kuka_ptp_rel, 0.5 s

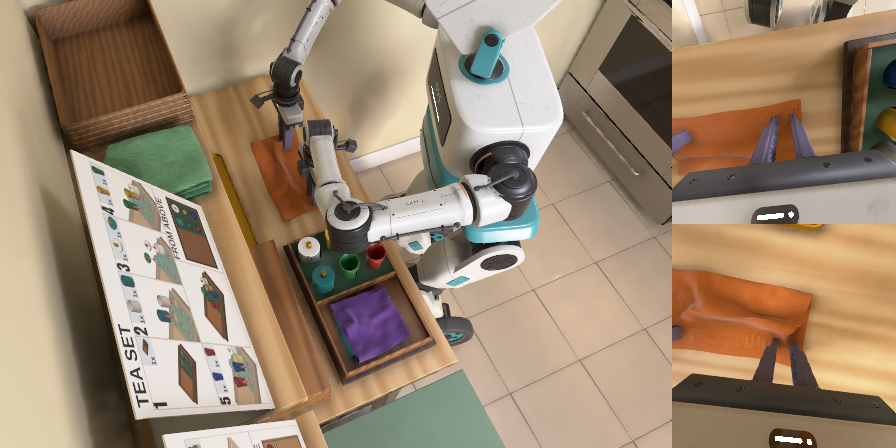R joints 95 38 -116 97 88 -63 39, 485 -191 14, 7 2 -100, 33 -94 0, 22. L joints 85 12 -104 96 -100 77 105, 414 3 14, 6 2 -100, -33 94 0, 23. Torso joints 294. Base. Camera 437 776 1230, -6 -49 -87, -100 7 3

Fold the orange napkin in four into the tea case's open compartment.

R: PTP_REL {A1 -0.10, A2 0.82, A3 0.13, A4 -0.34, A5 0.19, A6 0.18, A7 -1.34}
R: GRIP(30.3)
L: PTP_REL {A1 0.16, A2 1.01, A3 -0.26, A4 1.53, A5 -0.64, A6 -0.06, A7 0.61}
L: GRIP(30.3)
